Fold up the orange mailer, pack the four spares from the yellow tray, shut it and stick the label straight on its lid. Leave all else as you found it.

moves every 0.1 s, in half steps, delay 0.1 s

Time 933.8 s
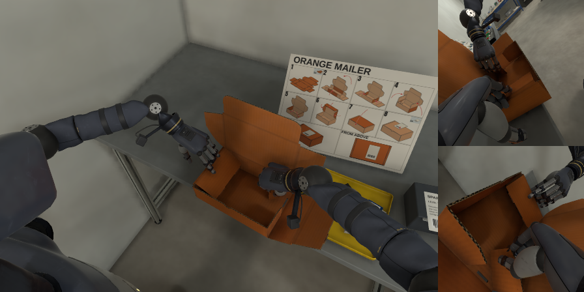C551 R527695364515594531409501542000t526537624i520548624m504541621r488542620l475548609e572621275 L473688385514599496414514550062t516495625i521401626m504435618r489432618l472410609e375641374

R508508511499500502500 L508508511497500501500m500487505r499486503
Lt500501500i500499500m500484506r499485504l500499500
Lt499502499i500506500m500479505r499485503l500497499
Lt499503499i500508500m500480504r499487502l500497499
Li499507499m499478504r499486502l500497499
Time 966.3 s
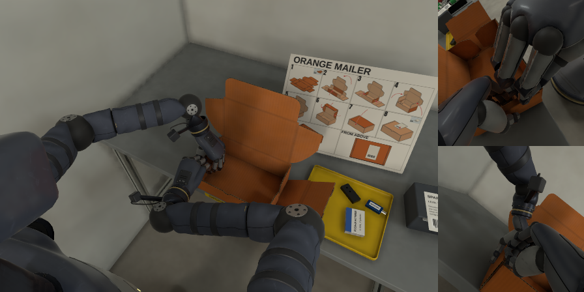C551 R470685378519580557525439575000t517548619i521559626m504558625r487559622l473561609e530642312 L476699389472596497417477550007t516464624i521443624m505442623r488441621l473443608e399638379

hold
R518548510t495453506
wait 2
Rt495453507 Lt506466482i500511496m499506498l501501500
hold
R518544510
R517524511
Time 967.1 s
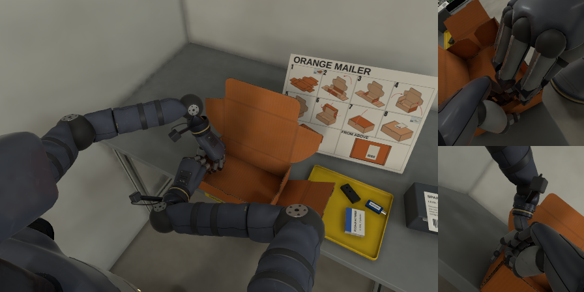C551 R470686378519580557525439575000t517549619i521559626m504558625r487559622l473561609e531642312 L476699389472596498417477550007t516464624i521443624m504441623r488441621l473444609e399638379

R516504509t495453507 Lt505467483
R506494489499502497500e501492503 L504516509497500494500
R492496464505502496500e492504502 L502512508494498485500t503467483i499514494m501508497r500502499
R481506444510500494500t492465502e485536490 L501508507492498482500
R475518438512500495500t496483501e482566474 L499504506492500482500
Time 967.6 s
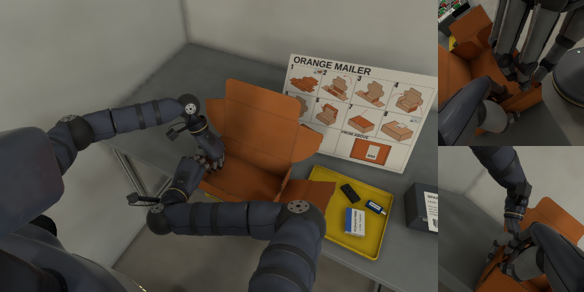C551 R470682374521578558525438574027t514516627i521558626m504558625r487559622l473561609e531640313 L476700390478597494415484551004t517461623i522443624m504442623r488441620l473444609e397639378

R481530451514502496500t501519499e485576462 L498502504493500480500t503469485i498515494m500508498l500501500
R492548464509500496500t503529499e489576453 L497500501493498480500
R503558479t503524498e497566451 L497500501494498485500
R507556488e499550456 L500500500498500495500t503471485i500518492m501510495l501503499
R506536497t500505499e499528472
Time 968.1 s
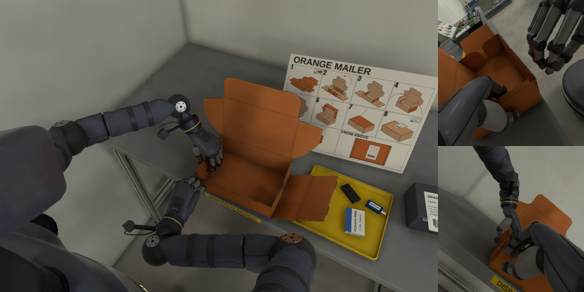C551 R467692364524573564523431569010t515532625i521558626m504558625r487559622l473561609e528658303 L476700390493599488414500551003t517459623i520441625m504441625r488442620l472444609e391642377

R503514499 Li499520492l500501500
hold
hold
L500502500
R503500499
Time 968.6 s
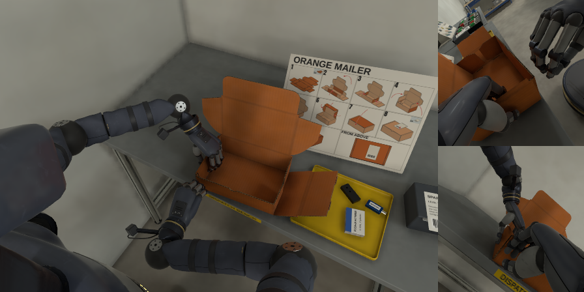C551 R467695364524573564523431569008t515535625i521558626m504558625r487559622l473561609e528662299 L476700390493599488414500552003t517459623i519441625m504442625r488442620l472445609e391642377

R509494505502494501500
R516490509504488502500e532494488
R518488512504486502500e537494482 Lt502472486i501520491m500510495r500501500l500499500
R518490512504488500500e535494483
R515492518504492500500
